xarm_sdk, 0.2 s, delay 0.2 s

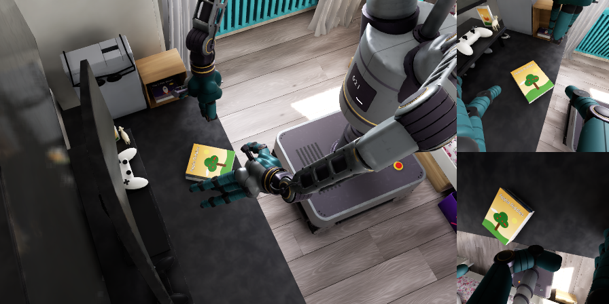R 724 -139 128, 8 28 -96, 8 -96 -28, 102, tips 0 34 167, 37 164 206, 0 164 206, -37 164 206. L 721 91 183, 27 -68 -68, -93 -37 0, 165, tips 0 98 232, 37 -164 206, 0 -95 235, -37 -164 206. Camera 1003 684 1602, -18 -41 -90, -92 38 2
right.set_servo_cartesian([723.7, -138.6, 127.7, -163.9, -5.4, 3.0])
right.set_gripper_position(429)
right.move_thumb(0.0, 33.5, 167.1)
right.move_index(36.8, 163.7, 206.4)
right.move_middle(0.0, 163.7, 206.4)
right.move_ring(-36.8, 163.7, 206.4)
left.set_servo_cartesian([720.6, 91.0, 183.4, -179.9, -47.0, -68.4])
left.set_gripper_position(697)
left.move_thumb(0.0, 98.3, 232.0)
left.move_index(36.8, -163.8, 206.4)
left.move_middle(0.0, -95.4, 234.7)
left.move_ring(-36.8, -164.2, 206.4)

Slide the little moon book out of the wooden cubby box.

right.set_servo_cartesian([786.4, -152.6, 89.0, -176.9, 2.7, 3.9])
right.set_gripper_position(432)
right.move_thumb(0.0, 33.6, 166.8)
right.move_index(36.9, 163.6, 206.4)
right.move_middle(0.0, 163.6, 206.4)
right.move_ring(-36.9, 163.6, 206.4)
left.set_servo_cartesian([720.6, 91.6, 183.4, -180.0, -47.0, -68.4])
left.move_thumb(0.0, 98.8, 232.2)
left.move_index(36.9, -163.4, 207.1)
left.move_middle(0.0, -95.8, 234.4)
left.move_ring(-36.9, -163.6, 207.0)
